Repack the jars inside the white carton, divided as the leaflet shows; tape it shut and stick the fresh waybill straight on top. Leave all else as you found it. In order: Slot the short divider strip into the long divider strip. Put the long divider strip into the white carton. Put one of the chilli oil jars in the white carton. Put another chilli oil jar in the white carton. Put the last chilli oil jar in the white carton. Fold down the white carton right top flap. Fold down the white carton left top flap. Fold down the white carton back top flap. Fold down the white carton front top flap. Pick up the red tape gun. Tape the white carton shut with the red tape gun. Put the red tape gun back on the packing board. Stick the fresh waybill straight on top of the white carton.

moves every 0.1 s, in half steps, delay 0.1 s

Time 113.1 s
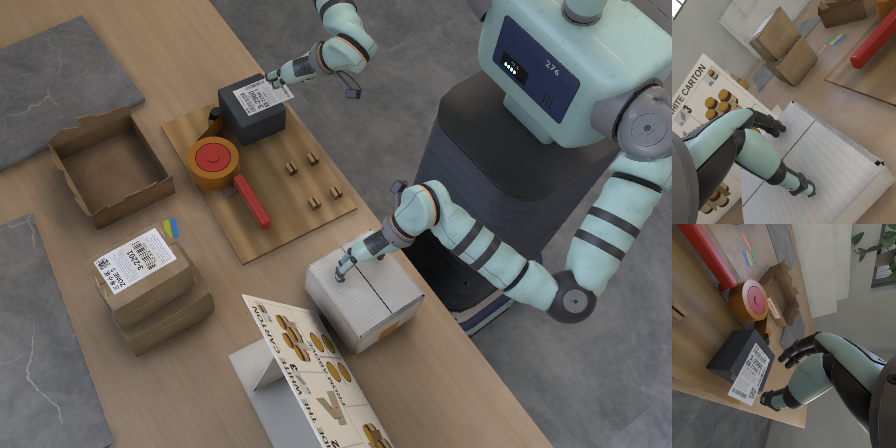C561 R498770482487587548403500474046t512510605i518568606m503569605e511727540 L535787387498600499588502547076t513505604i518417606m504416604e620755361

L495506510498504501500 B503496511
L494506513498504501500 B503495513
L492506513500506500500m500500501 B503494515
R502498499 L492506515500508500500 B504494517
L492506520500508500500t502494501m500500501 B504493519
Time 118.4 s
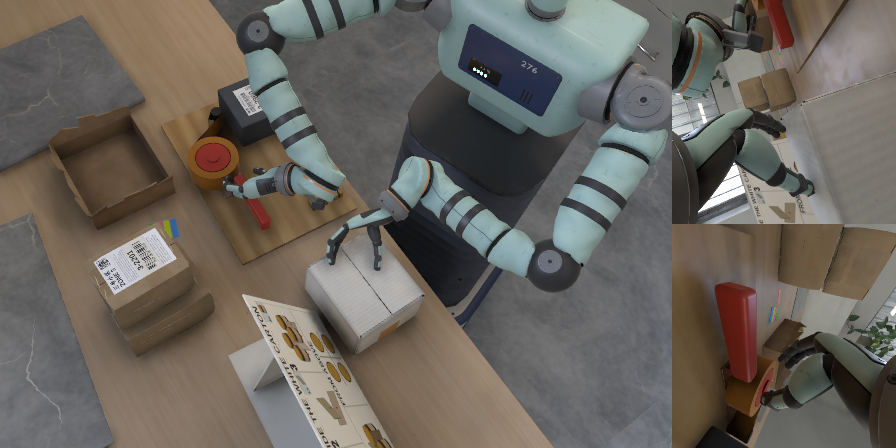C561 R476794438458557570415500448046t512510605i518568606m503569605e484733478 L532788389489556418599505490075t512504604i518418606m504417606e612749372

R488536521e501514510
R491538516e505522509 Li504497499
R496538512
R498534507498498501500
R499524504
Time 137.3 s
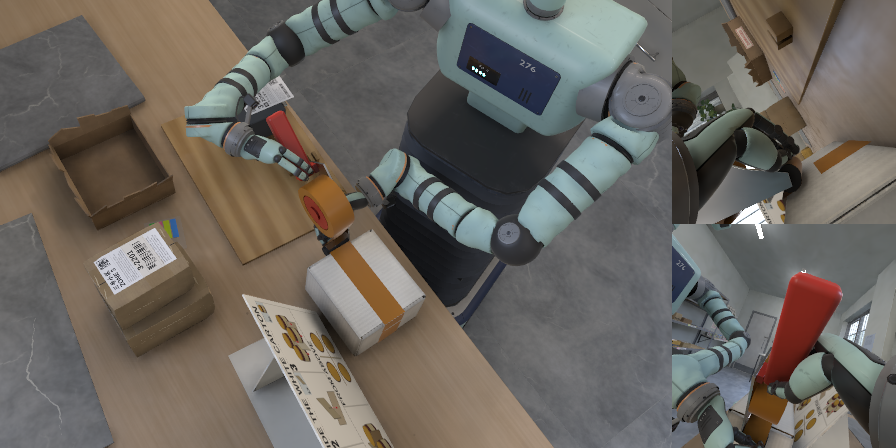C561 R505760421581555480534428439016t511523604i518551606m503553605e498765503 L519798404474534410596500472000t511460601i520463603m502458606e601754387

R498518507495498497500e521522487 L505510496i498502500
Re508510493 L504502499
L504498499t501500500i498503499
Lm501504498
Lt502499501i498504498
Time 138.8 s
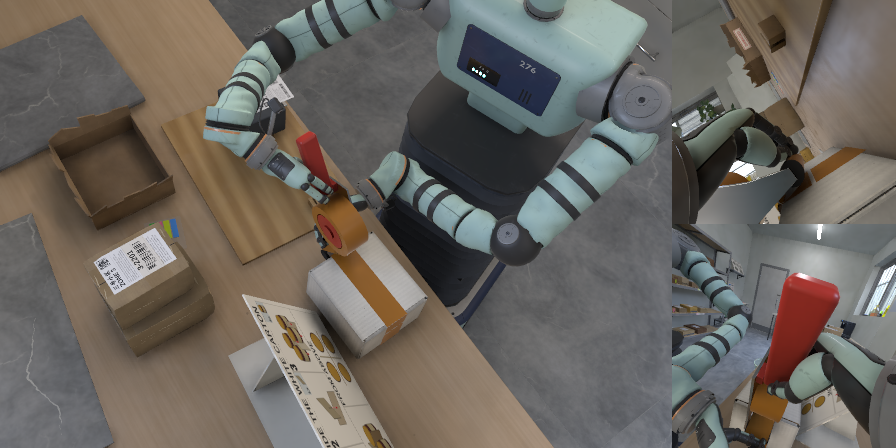C561 R515754408564577505549465420016t510523605i518550606m503553605e490754489 L520799405474535410596500472000t511459603i519462604m503457607e601756388

R497490509487500492500 L540486575502506499500
R493488517482502489500 L554476579508518497500
R490480520484500489500 L549466566513524496500i498501500m500502498
R488466521489500491500 L530458545515526495500t502498499m500503497e502470468
R485446524494500496500 L511462526511522496500t502497499i498502499
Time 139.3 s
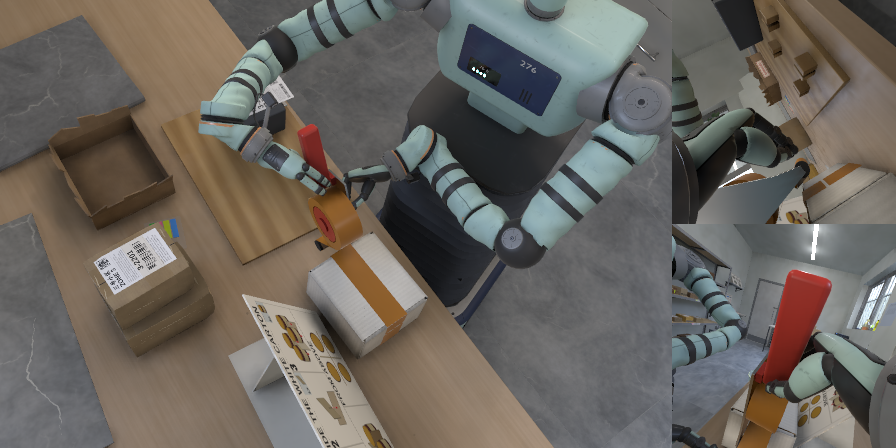C561 R513751411570572496545452425016t513523605i518551606m503552605e492757493 L530794422463542417591500459000t511460603i518461604m503458606e604759388

R480422530501500502500 L504480511505510496500t503496499i499504499
R484428527503500503500 Lt504494498i499506498m501505498
R494462515 Lt503501501i500501500m501503499
L503496501t502504500i501499500m500502499
hold
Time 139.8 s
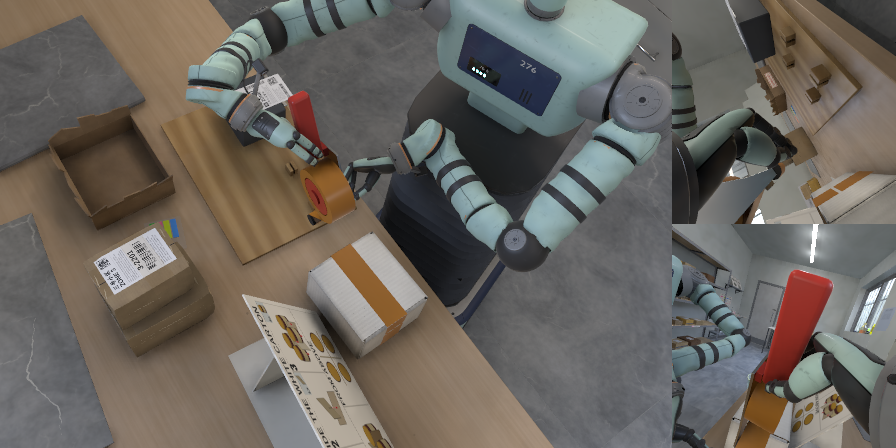C561 R508738417569572496545453424016t514523605i518551606m503552605e487749497 L530790425458546421588500453000t510460603i517461604m503457606e603754384

Lt501503500i501499500
hold
R501496504501502502500 L506492498i501499501
R491498511507514515500 L514470478m500501500
R481502519513528532500e489480537 L522448459i501499501
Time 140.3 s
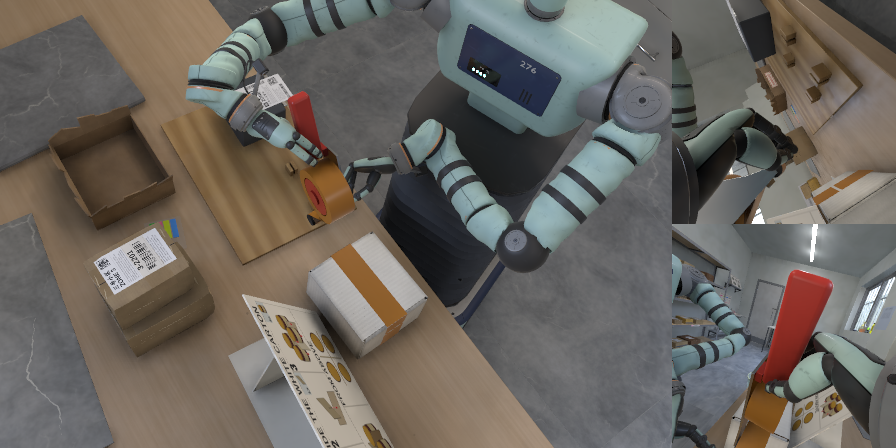C561 R508738417567574496545455423016t514523605i518551606m503552605e487749497 L531789424458546421588500453000t510461602i519460605m503458606e603754384

R478502522515534537500 L525448454506502500500t500503500
R477504520517534539500 L521456457513506502500
R475504521517534539500t503534484i498475488 L521464455523510501500
R475504521515534539500 L521472451536512501500i501498501e559426432
R477506520515534539500 L521478449546516499500e576422432
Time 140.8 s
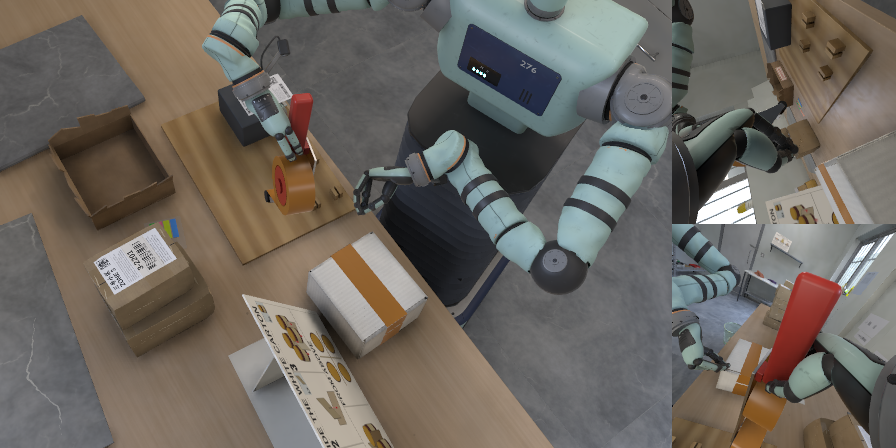C561 R500742422535593493528482406016t513523605i518551606m503552605e483740509 L536778411454556431585507448000t510462601i519461605m502458606e613743369

R477510520515534539500 L519482449551518500500e588432443
R477514520517534539500 L517486450551520500500
R477516518517534539500 L517488450551520500500
R477522518517534539500e495472504 L517488450551520500500
R477528518517534539500e496482493 L516490448553520501500
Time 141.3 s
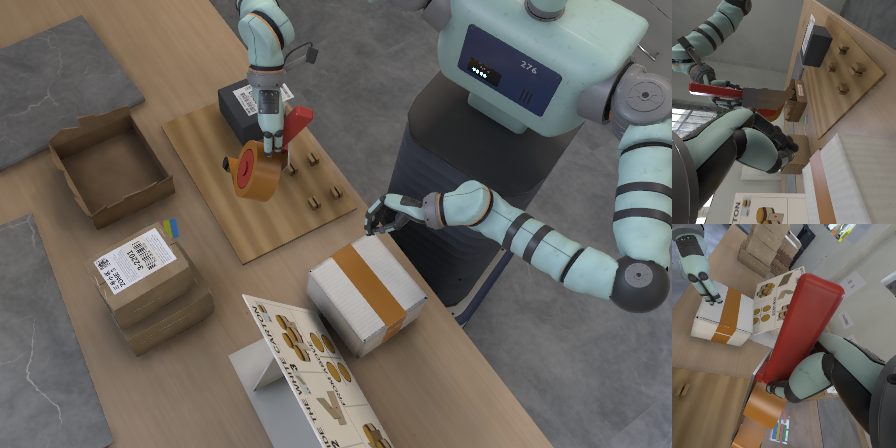C561 R491747428498600504498504400016t512524605i518551606m503553605e482729517 L540775399446579472576532443000t511463601i520459605m502458606e635727356

R477532518517534539500 L518492441555520501500
R477534518516534541500 L520492434554520499500
R477538518518534540500 L520492434547518497500
R476544516518534540500 L518494435539514496500t499501501i499501500m501501499
R476548516518534540500 L519498437527510493500
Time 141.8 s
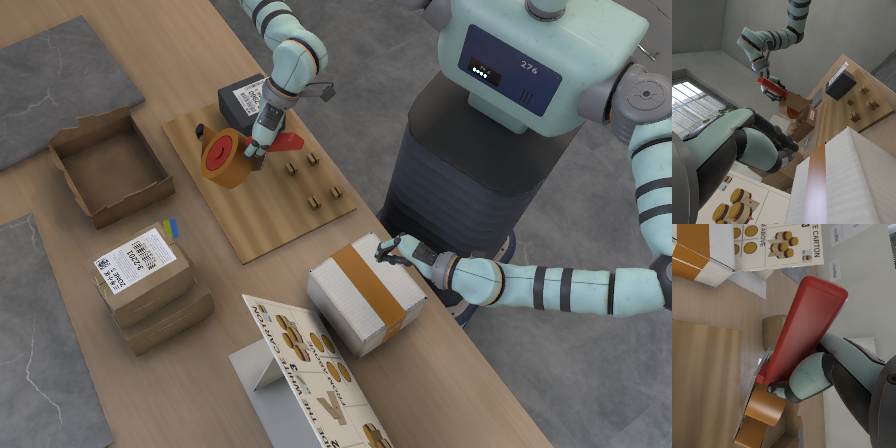C561 R482760434465589528459512410016t511524604i518551606m503554605e480726512 L545773382447581524567557453000t511463601i520459605m503458606e647717353

R474550517518534540500 L520500439516508492500
R474550517518534540500 L521500436505504490500
R474552517518534540500 L525502429496502487500
R474552517520534540500 L527504417490500484500
R477548514519532538500e509526440 L525504416490500484500
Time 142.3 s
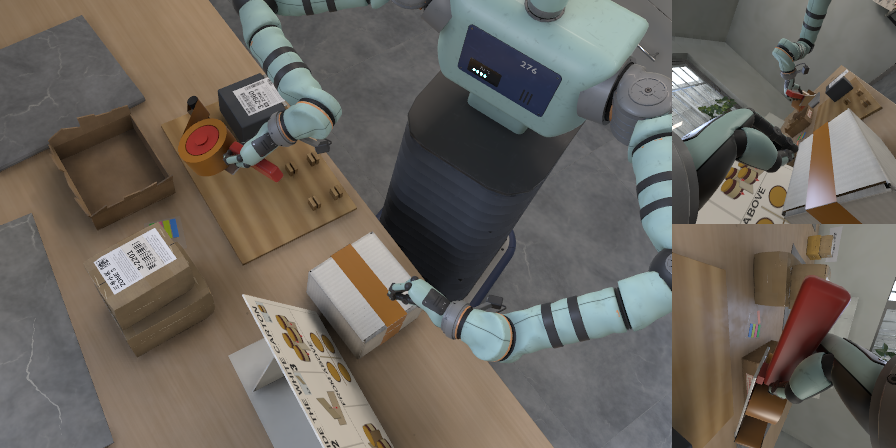C561 R473774440450567555429505430016t510524604i518551606m504554606e481735500 L551775362457586529571552453000t510463602i519460605m503458606e645711353

R488528508513518525500t507533485m500488495e504506456 L516500446492500490500
Re502500480
Lt500501500m500501500
hold
R503496501
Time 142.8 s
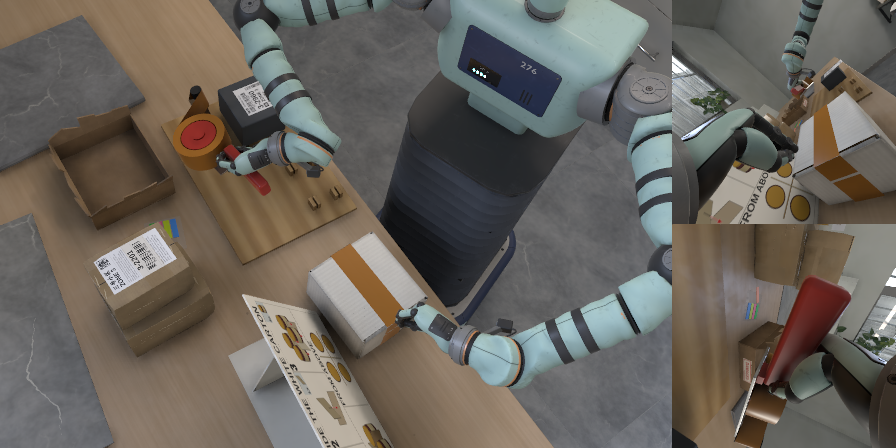C561 R471778441448558563423500436016t510524604i518551606m503554606e482736495 L553775355461588526573547451000t511463602i519460605m503458606e643709354

hold
R502496499501500504500t508533484
L501500502
hold
R503494503503500501500
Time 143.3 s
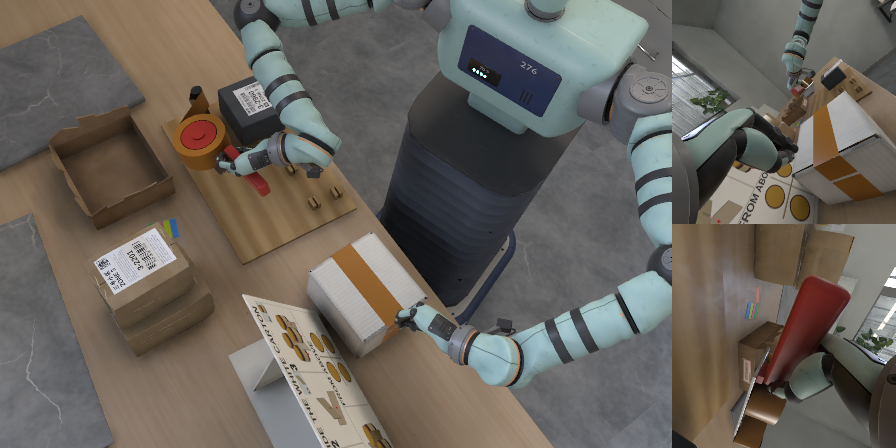C561 R471778441448558563423500436016t511524604i518551606m503554606e482736495 L553776355461588526573547451000t510463602i519460605m503458606e643709354

L503496501
hold
R504514501499504504500
R509550501494512508500e507510470
R509572503495516510500e509510459
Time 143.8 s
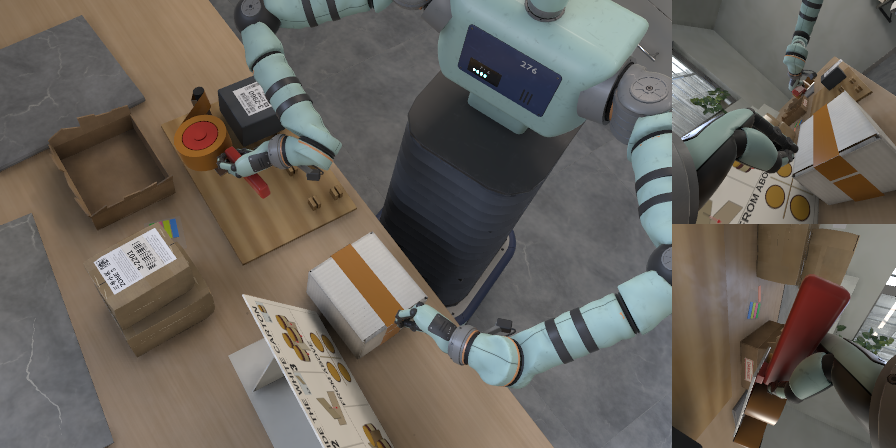C561 R471784441449557564420497440016t511524604i518551606m503554606e482737492 L553775355461588526573547451000t510463602i519460605m503458606e643709354

R508576504496512508500e513518462
R505568503497506505500e515530474
R504558501499502503500e514532485
R503546501t508533484
R503536503
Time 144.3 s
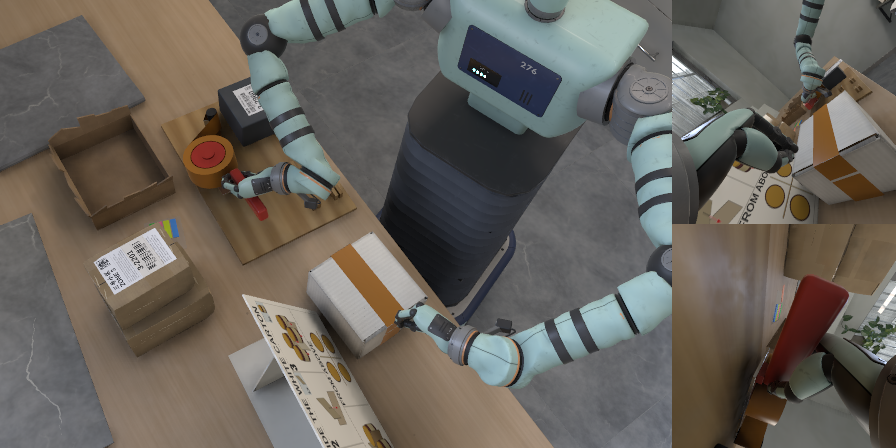C561 R472802441451557566417493445016t511524604i518551606m503554606e485742486 L553775355461588526573547451000t510463602i519460605m503458606e643709353

R505524503
R503508501
hold
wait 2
R503496501498500501500
Rt503518494i499487495m500495498
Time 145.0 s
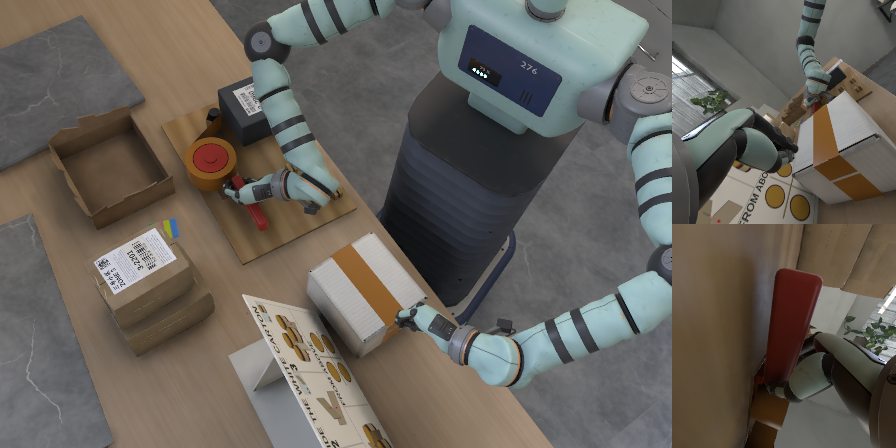C561 R472807441451557566417493445016t513524605i518551606m503553605e487746485 L553775355461588526573547451000t510463602i519460605m503458606e643709354

Rt501500500i500499500m500499500
Rt500499500i500501500m500501500
Rt500499500i500502500m500502500
Rt500499500i500502500m500502500
Rt500498500i500503500m500503500
Rt500494499i500509499m500508500 Lm500501499
Rt500494500i500509499
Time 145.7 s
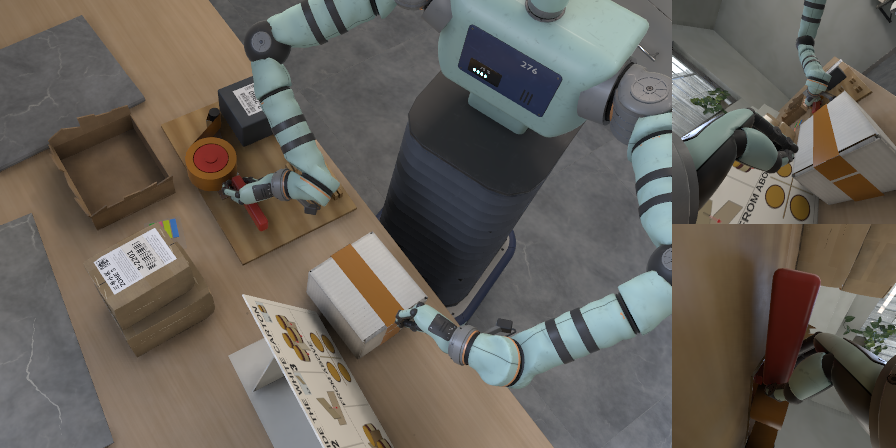C561 R472807441451557566417492445022t512520605i518555606m503555605e487746485 L553775355461588526573547451000t510463602i519460605m503458606e643709353

Rt500496500
R501496502499500498500t500499500i500503500
hold
hold
R503498501i500499500e507518508
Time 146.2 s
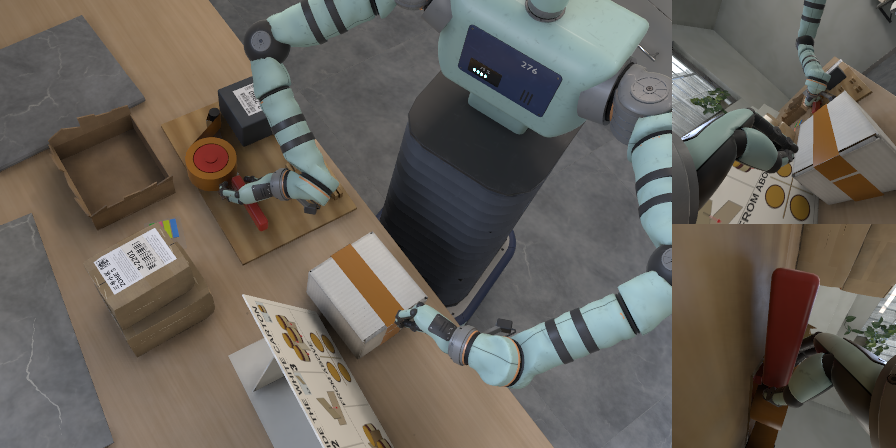C561 R472807441451557566417493445035t512515604i518563606m503563605e487745485 L553775355461588526573547451000t510463602i519460605m503458606e643709353

Re520548527
Re530566539
Re536568539
Re540566531
Re542560526
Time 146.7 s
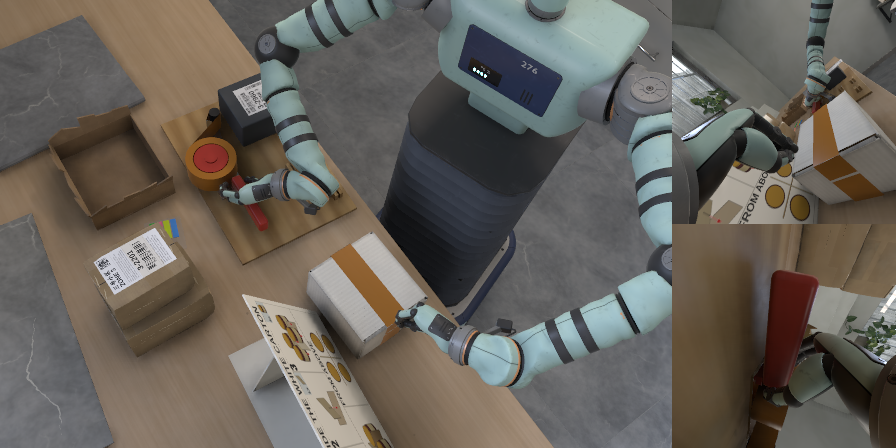C561 R472807441452558566417493445035t512516604i518563606m503563605e492758493 L553775355461588526573547451000t510463602i519460605m503458606e643709354

Re547556520
Re547550516
Re548546511
R503498501e551544506
Re554542503
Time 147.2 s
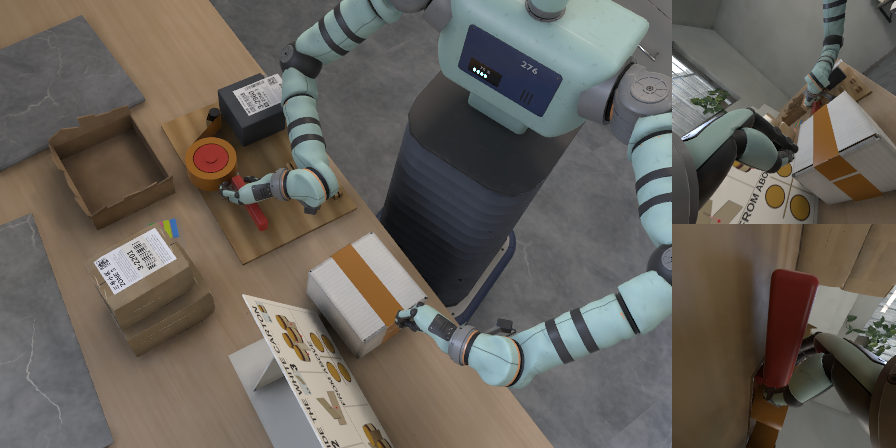C561 R472807441452558566417493445035t512515604i518562606m503563605e505773499 L553775355461588526573547451000t510463602i519460605m503458606e643709354

Re555538501
Re558536497
Re561534494
Re564530489
R502486499e552522487
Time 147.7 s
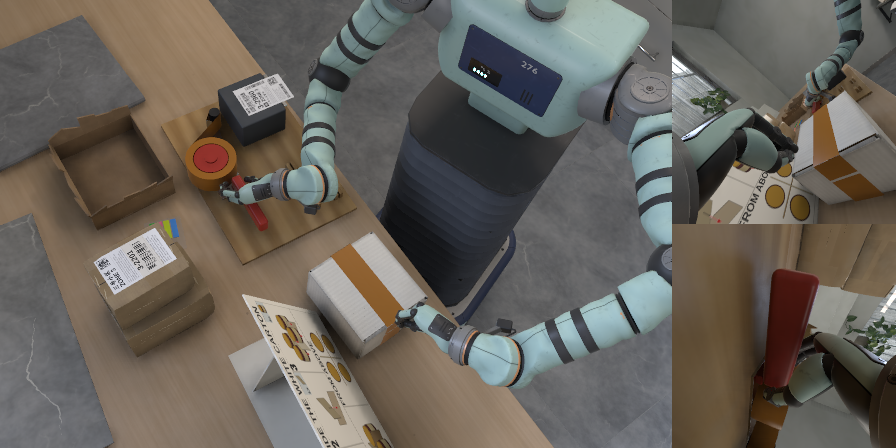C561 R472807442452558566417494445035t512515604i518562606m503563605e521784499 L553775355461588526573547451000t510463602i519460605m503458606e643709354

R503460501e528510489
R503438503499498503500
R504424507497498503500
R513428519487496504500
R532448544470492510500
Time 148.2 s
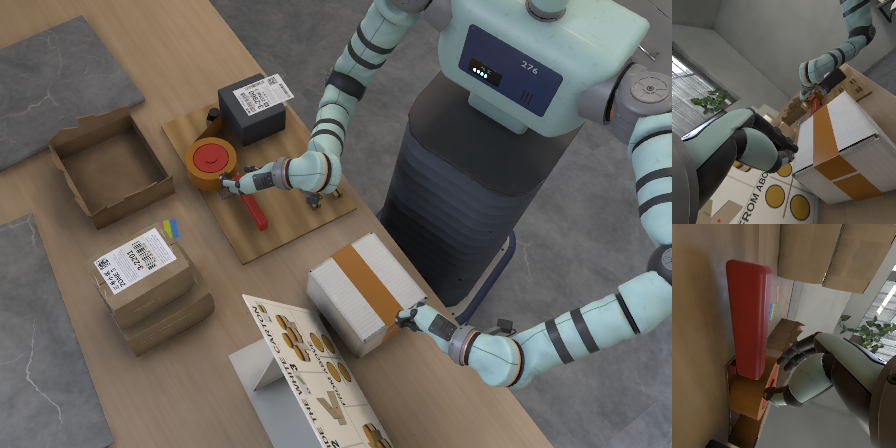C561 R473793442450559564418491444035t512515604i518562606m503563605e530787499 L553775355461588526573547451000t510463602i519460605m503458606e643709354

R548466566456488515500e518504612
R553478577449486517500e520490641
R554486579447486518500e524472652
R556490578446486516500e525452656
R556490578444486517500e527430656
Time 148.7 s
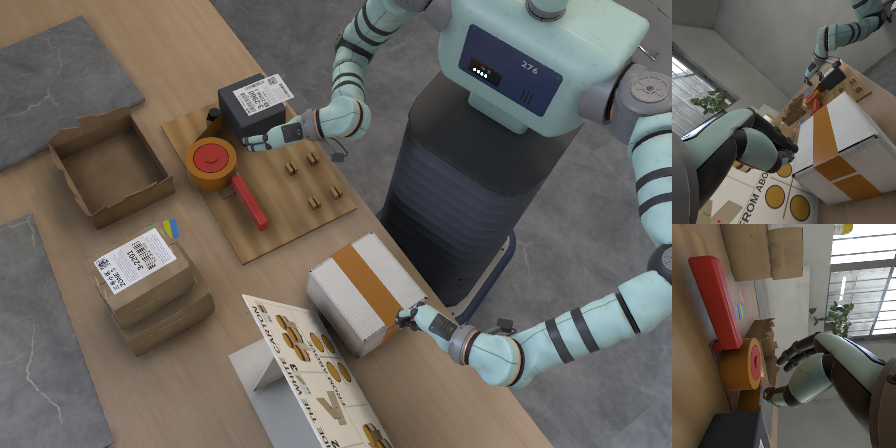C561 R484786458437570532427459445035t512515604i518562606m503563605e535785528 L553775355461588526573547451000t510463602i519460605m503458606e643709354

R555492576444486517500e530412646
R556494578446484516500e532400628
R551496578450484515500e534398607
R544500576456484515500e530402583
R536508576462484513500e524408566
